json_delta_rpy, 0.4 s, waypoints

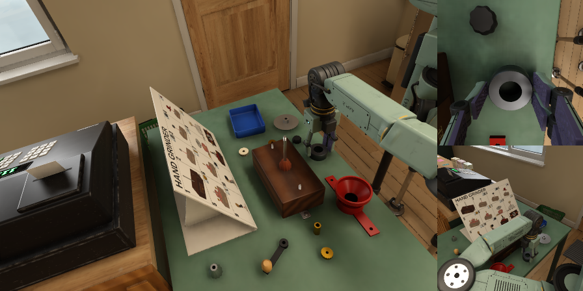R 458 -166 32, 0 0 -100, -98 19 0, 56. Base. Camera 915 273 672, -23 -69 -69, -87 46 -17

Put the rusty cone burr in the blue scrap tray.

{"arm": {"position": {"x": 0.0, "y": 0.1, "z": 2.7}, "rotation": {"roll": 0.1, "pitch": 0.0, "yaw": 0.1}, "grip": 0.54}}
